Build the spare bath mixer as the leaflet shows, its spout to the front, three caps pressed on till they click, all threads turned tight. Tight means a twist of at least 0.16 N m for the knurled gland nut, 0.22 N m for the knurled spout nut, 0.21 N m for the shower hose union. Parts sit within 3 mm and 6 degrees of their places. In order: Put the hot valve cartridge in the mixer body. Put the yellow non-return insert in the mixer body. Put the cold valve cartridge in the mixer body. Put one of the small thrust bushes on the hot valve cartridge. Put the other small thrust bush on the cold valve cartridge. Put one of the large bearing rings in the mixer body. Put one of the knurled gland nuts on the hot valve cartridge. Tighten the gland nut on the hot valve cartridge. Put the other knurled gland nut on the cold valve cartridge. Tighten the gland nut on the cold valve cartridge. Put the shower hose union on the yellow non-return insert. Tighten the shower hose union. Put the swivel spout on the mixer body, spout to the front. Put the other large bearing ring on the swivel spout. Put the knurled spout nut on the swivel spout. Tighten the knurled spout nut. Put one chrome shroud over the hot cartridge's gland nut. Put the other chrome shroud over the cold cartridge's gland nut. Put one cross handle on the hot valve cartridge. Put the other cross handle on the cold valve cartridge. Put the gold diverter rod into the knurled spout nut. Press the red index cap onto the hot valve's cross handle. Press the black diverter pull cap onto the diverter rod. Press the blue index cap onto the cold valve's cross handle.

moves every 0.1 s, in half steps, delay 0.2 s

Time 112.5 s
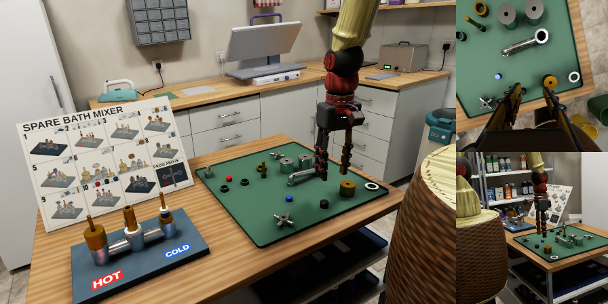C525 R570602415499600499597501523050e586435382

R527520508501494498500
R509510502
R502502500
hold
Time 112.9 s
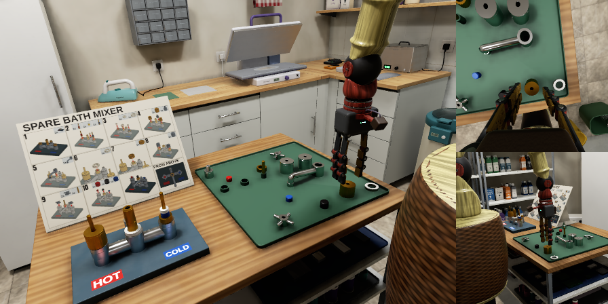C525 R578607419500600499595500531050e589438387

hold
hold
hold
R500498500
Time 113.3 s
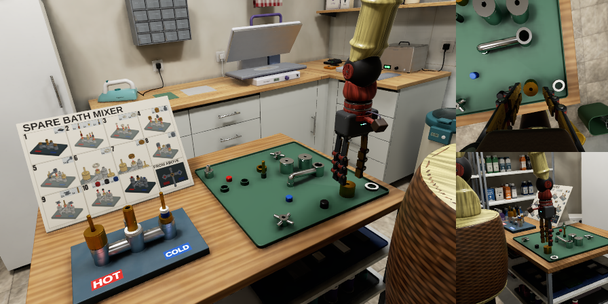C525 R578607419500600500595500531050e588438387

hold
R500498498
hold
hold
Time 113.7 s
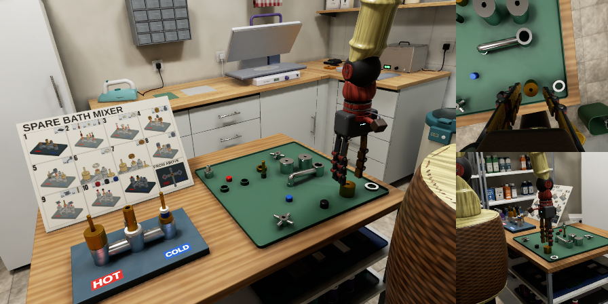C525 R578607419501600500595500531050e588439387

R501506498
R501518494
R501528494499500502500
R501532498
